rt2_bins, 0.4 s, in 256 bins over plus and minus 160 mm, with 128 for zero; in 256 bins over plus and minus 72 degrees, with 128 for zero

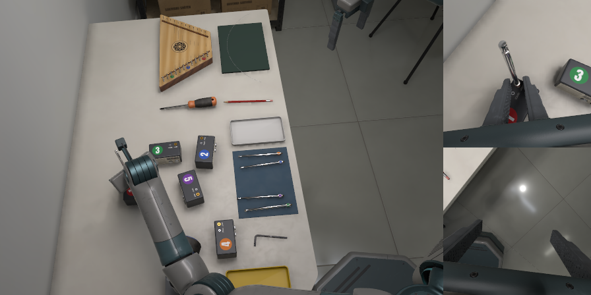R 721 -333 213, 0 0 -100, 0 -100 0, 128. L 855 458 69, 57 3 -82, 5 -100 0, 23. Camera 228 550 1126, 41 -30 -86, -64 -77 -4

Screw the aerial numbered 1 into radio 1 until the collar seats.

0 128 128 128 128 128 128 0 129 127 131 128 128 184 210
